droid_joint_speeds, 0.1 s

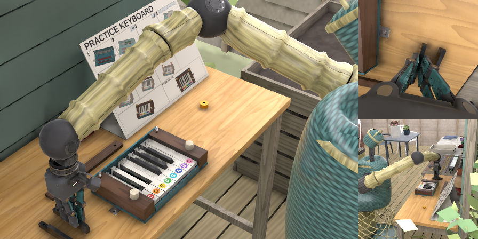R joints 118 -15 72 80 -57 -73 86, 577 408 40, 0 0 -100, 1 100 0, 10. Torso joints 429. Camera -189 1018 1049, 47 -64 -61, -80 -60 0

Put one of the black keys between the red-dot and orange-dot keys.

[0.16, 0.35, 0.14, 0.38, 0.02, -0.09, 0.06, 1.00, 0.002]
